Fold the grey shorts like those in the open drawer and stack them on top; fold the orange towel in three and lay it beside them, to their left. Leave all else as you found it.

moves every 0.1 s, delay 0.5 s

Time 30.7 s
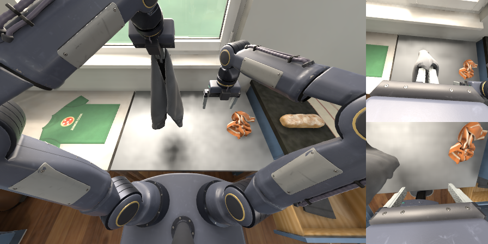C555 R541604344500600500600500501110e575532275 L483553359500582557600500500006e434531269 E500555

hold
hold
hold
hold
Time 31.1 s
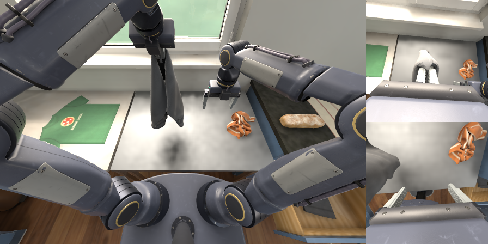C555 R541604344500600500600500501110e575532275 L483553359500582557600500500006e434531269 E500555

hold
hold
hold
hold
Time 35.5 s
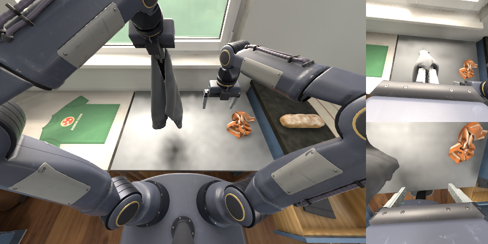C555 R541604344500600500600500501110e575532275 L483553359500582557600500500006e434531269 E500555

hold
hold
hold
L504509481497500500500
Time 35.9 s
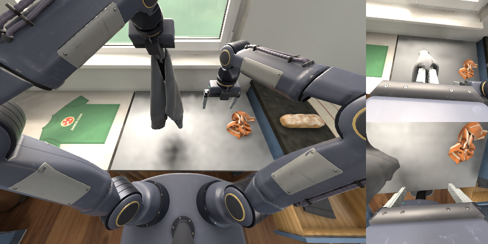C555 R541604344500600500600500501110e575532275 L483553359500582557600500500006e434531269 E500555

L509519463493500500500
L511523458492500500500
L510525462491500500500
L509526468491500500500
L508527473491500500500
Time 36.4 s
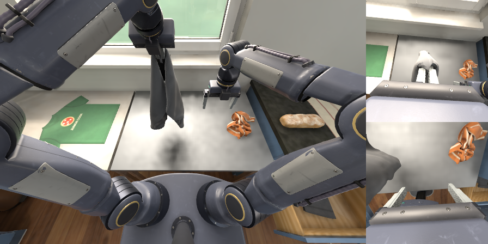C555 R541604344500600500600500501110e575532275 L483553359500582557600500500006e434531269 E500555

L506528480491500501500
L505528487492500500500
L504529494493500500500
L504530500494500500500
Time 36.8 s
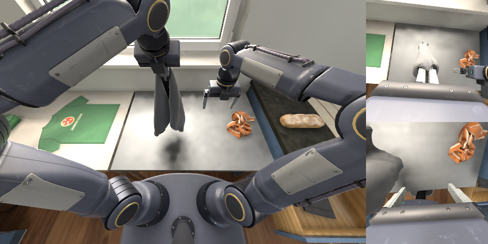C555 R541604344500600500600500501110e576532275 L487562346500587549600500500006e431530264 E500555

L504532505495500500500
L503533508496500500500
L502535511496500500500
L502535513496500500500
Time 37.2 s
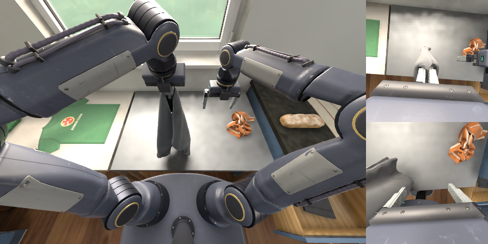C555 R541604344500600500600500501110e575532275 L490576335500593536600500500006e431530264 E500555

L502536515495500500500
L502535516496500500500
L501535516496500500500
L500533516496500500500
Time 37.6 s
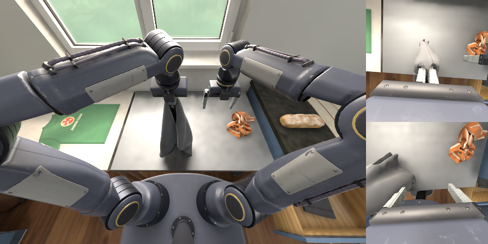C555 R541604344500600500600500501110e575532275 L492590337500596528600500500006e433531269 E500555

L500532517497500499500
L500532518498500499500
L499531520498500500500
L500531521
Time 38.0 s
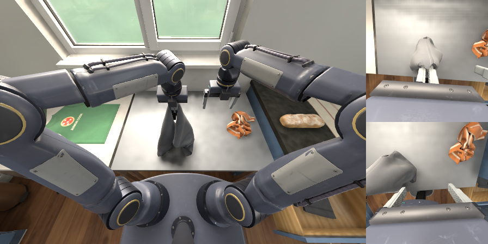C555 R541604344500600500600500501110e575532275 L493606344499598522600500501006e438532278 E500555

L500531523499500500500
L500531524499500500500
L499531525499500500500
L500531525499500500500
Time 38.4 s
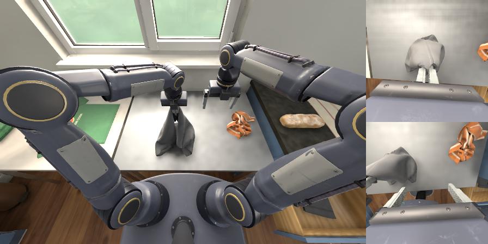C555 R541604344500600500600500501110e575532275 L493619351500599517600500500006e442535289 E500555

L500529525498500500500
L500528525
L499527526499500499500
L499526526499500499500
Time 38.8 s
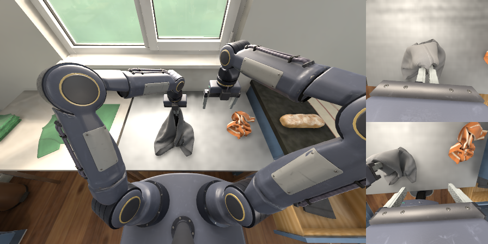C555 R541604344500600500600500501110e575532275 L493635362500599513600500501006e447541301 E500555

L500524525
L500524524501500500500
L500523524502500500500
L500521524502500500500
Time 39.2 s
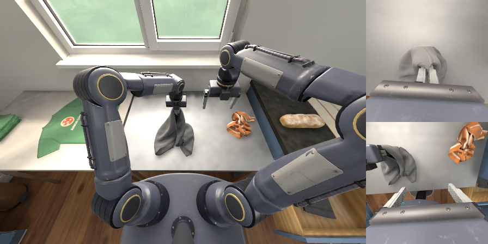C555 R541604344500600500600500501110e575532275 L493648373499599510600501501006e452551313 E500555

L500521525502500500500
L500521526502500500500
L499519525502500500500
L499518525502500500500
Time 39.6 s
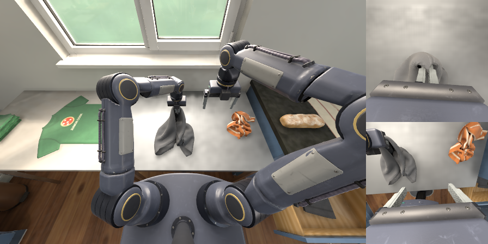C555 R541604344500600500600500501110e575532274 L493659384500600509600500501006e455562322 E500555

L500517525503500500500
L500516524
L500509514
hold
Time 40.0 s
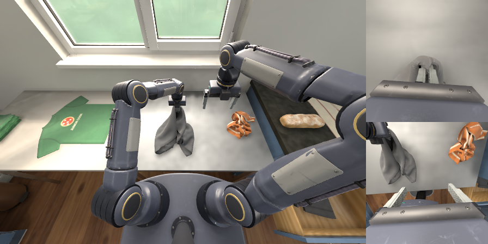C555 R541604344500600500600500501110e575532274 L493669395500599511600500501006e458573329 E500555

hold
L499499499
hold
R498502500500500500490
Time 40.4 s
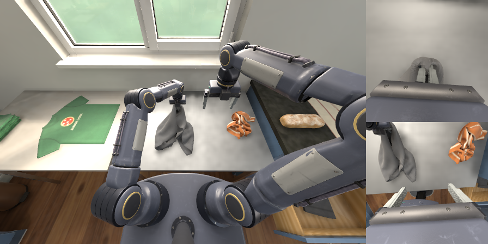C555 R541604344500600500600500501110e575532274 L493676406499599513600500501006e462586334 E500555

R489517505500500503500 L500499499
R479534511500500506480
R475542514500500508500
R475540514501500508473
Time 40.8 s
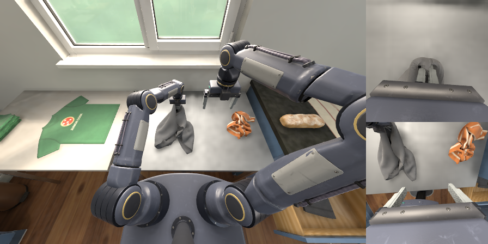C555 R541604344500600500600500501110e575532274 L492677408500599514600500501006e462587334 E500555

R476539513501500508500
R476539512500500508490
R477538511500500508500
R478535511501500508490
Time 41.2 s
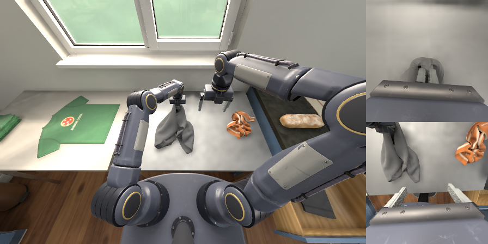C555 R535614348494600499600506501100e574533279 L493677408500599514600500501006e462587334 E500555

R479534510501500508500
R479534509501500508490
R480532508501500509500
R482530507500501508500
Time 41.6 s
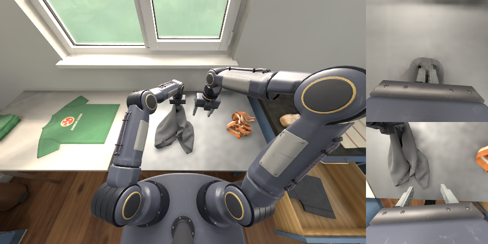C555 R525631353483599499599517501070e571537291 L493677408500599514600500501006e462587334 E500555

R484530506500501505500
R485528506
R485528505
R486526505
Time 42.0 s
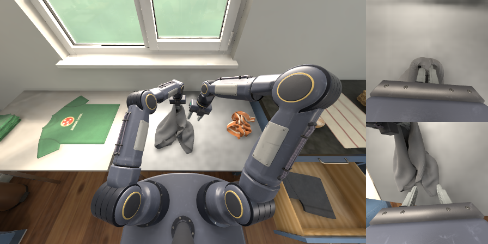C555 R516646358472596500596528501050e569544303 L493677408500599514600500501006e462587334 E500555

R487525504
R488525504
R489523503
R490521502
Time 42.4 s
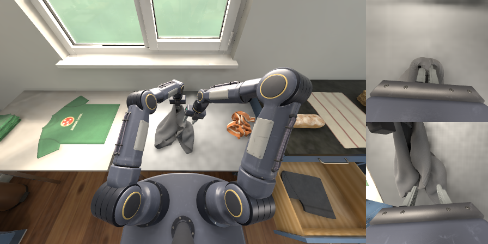C555 R510659361466594499594534500050e567552313 L493677408500599514600500501006e462587334 E500555

R494512501
hold
R500499499
hold
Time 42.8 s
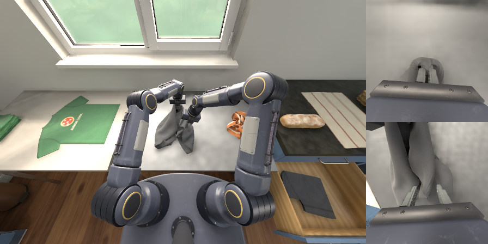C555 R505669363466594500594534500050e561559320 L493677407500599514600500501006e462587334 E500555

hold
hold
hold
R499498498
hold
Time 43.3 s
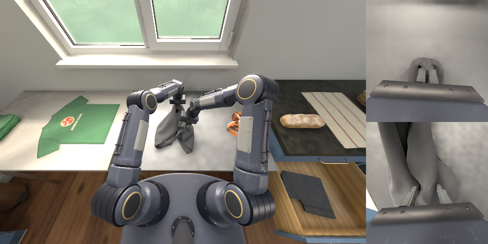C555 R502675363466594500594534500050e559563323 L493677407500599514600500501006e462587334 E500555

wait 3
R500500499500500500460
R500500499500500500460
R500499499500500500460
hold
R500499499501500500460
R500499499501500500490
R500499499500500500492
R500500499500500500495
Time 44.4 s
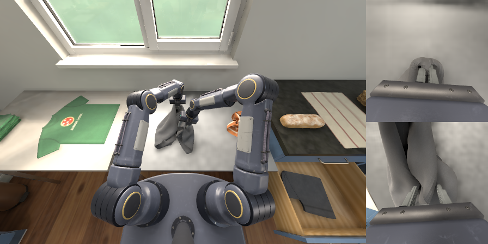C555 R502674363466594500594534500050e559562323 L493677407500599514600500501006e462587334 E500555

R500500499500500500493
R500499499500500500490
R500499499500500500493
R500499499500500500495
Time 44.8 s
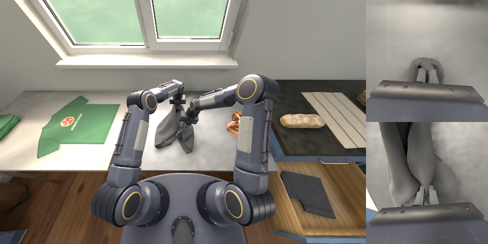C555 R502674363466594501594534500010e559562323 L493677407500599514600500501006e462587334 E500555

hold
hold
hold
hold
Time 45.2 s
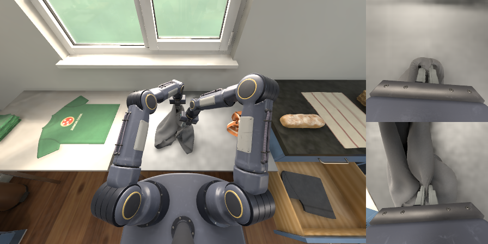C555 R502674363466594500594534500005e559562323 L493677407500599514600500501006e462587334 E500555

hold
hold
hold
R511492500501495497500
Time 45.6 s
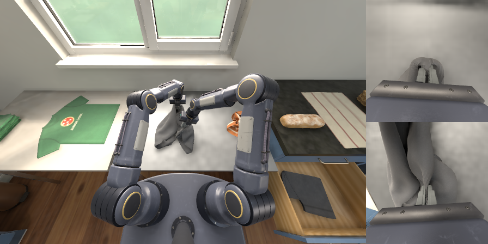C555 R502674363466594500594534500004e559562323 L493677407500599514600500501006e462587334 E500555

R522484502502490495500
R527482504503489494500
R526485504503489494500
R526487505503488494500
R526489507503488494500
R525492508503489494500
R524496508503489494500
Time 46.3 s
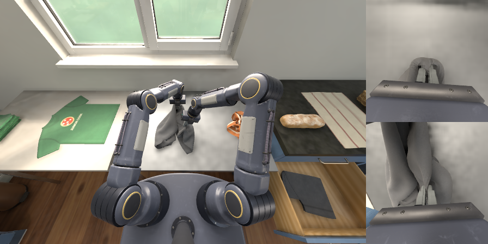C555 R507671364469595499595531507004e561560321 L493677407500599514600500501006e462587334 E500555

R523499509503489494500
R524500511504488494500
R523503513504488494500
R522505514504489494500
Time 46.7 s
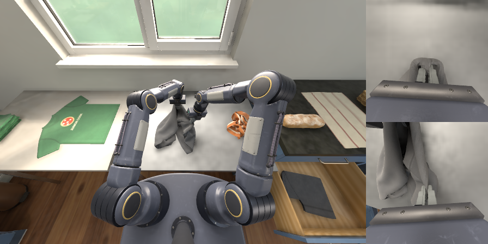C555 R518666367477597499594522525004e565557318 L493677407500599514600500501006e462587334 E500555

R521507517503489495500
R521508518503489495500
R520511520504488495500
R520513521504488494500
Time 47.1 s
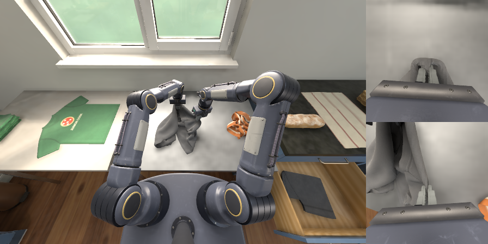C555 R528665371485599501590513541004e567557318 L493677407500599514600500501006e462587334 E500555

R519515522504489494500
R518516521504490495500
R512511514502493497500
R504503504
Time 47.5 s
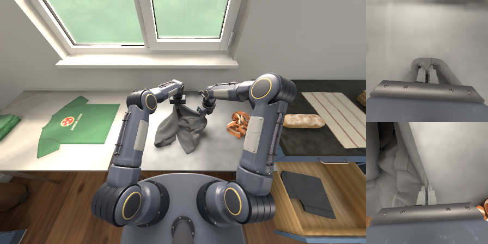C555 R537668379492600503583504556004e568561321 L493677407500599514600500501006e462587334 E500555

R500499499
hold
hold
R500499499500500500536
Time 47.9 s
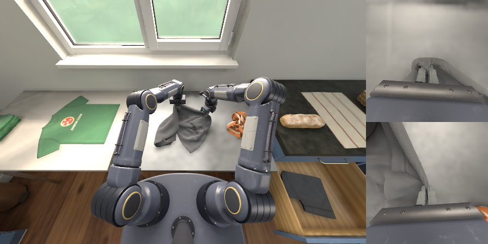C555 R545675388499600508572495569004e568568325 L493677407500599514600500501006e462587334 E500555

hold
hold
hold
hold
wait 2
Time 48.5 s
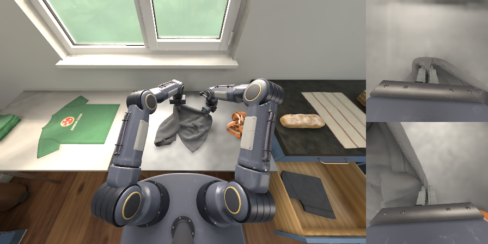C555 R546676390500600508570494571004e569570326 L493677407500599514600500501006e462587334 E500555

hold
hold
R500497499500501500505
R502487498498505500500
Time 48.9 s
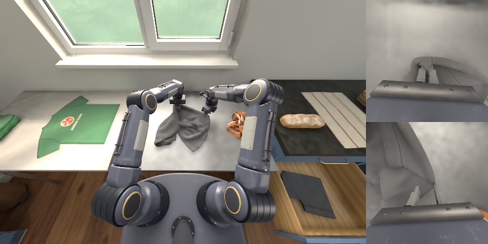C555 R546676390500600508570494571040e569570326 L492677407500599514600500501006e462587334 E500555

R504476496496509500510
R503472495495511500500
R500476494494512501500
R496479492496512501500
R493483490499511500500e499491494
R487485487500512500500
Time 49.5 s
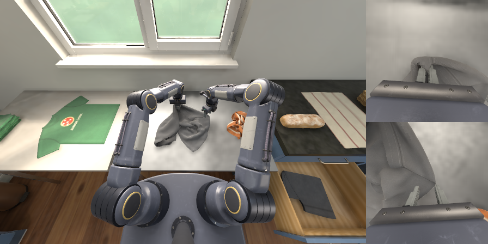C555 R547674389500600507572495569040e569569326 L493677407500599514600500501006e462587334 E500555

R481487484500512500500
R474488481500512500500
R473492480500510500500
R483495487500506500500
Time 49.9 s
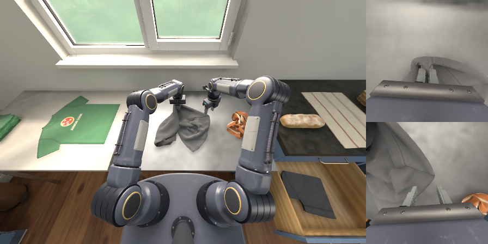C555 R547664387499600500583500555050e568564323 L493677407500599514600500501006e462587334 E500555

R494498494
hold
R500499499500500500500
L500499499500500500505
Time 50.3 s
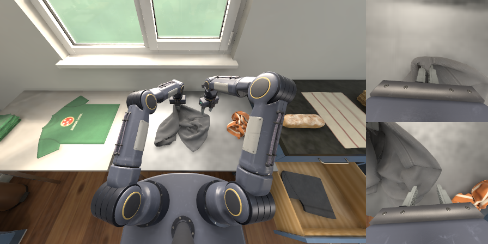C555 R539658381500600500592500540050e565558319 L493677407500599514600500501006e462587334 E500555

L500500499
L500502499500500500517
L499502498
L499502498500500500511
